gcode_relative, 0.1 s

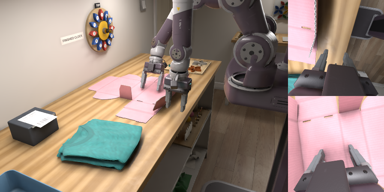R 512 -35 20, 1 47 -88, 100 -2 0, 80. L 312 156 49, 6 -1 -100, -100 3 -6, 51. Base. Camera 46 940 492, 41 -80 -43, -89 -45 -3

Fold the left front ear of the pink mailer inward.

T1 G91 G1 X0.0 Y0.0 Z0.0 A0.0 B0.0 C0.0 S79.9
